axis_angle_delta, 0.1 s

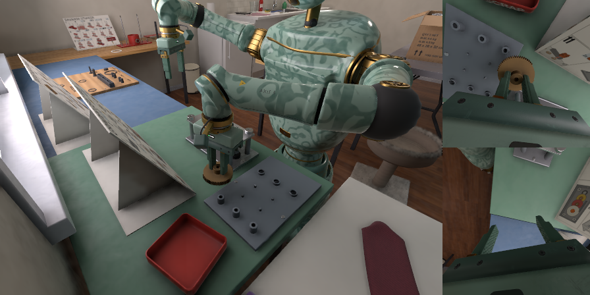R 492 -293 200, 0 0 -100, 81 59 0, 80. L 573 144 86, 1 0 -100, 39 -92 1, 25. Base. Camera 791 510 461, -43 -68 -59, -84 54 -1

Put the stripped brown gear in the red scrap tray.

right position: 0.0 0.0 0.0
left position: 1.2 5.0 0.0; rotation: 0.05 0.03 1.00 9.0; gripper: 1.5
base: 0.0 0.0 0.0
